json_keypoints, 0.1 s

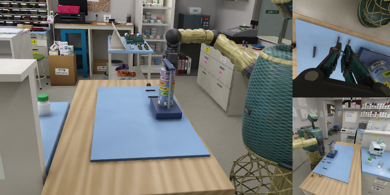R 516 -376 142, 1 0 -100, -10 99 0, 11. Base. Camera 707 1054 581, -4 -93 -37, -100 3 4
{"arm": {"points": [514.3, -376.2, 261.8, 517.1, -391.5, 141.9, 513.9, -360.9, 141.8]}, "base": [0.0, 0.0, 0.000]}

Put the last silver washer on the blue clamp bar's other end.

{"arm": {"points": [515.0, -361.9, 312.5, 517.1, -375.5, 192.5, 514.4, -348.5, 192.4]}, "base": [-0.1, 0.0, 0.000]}
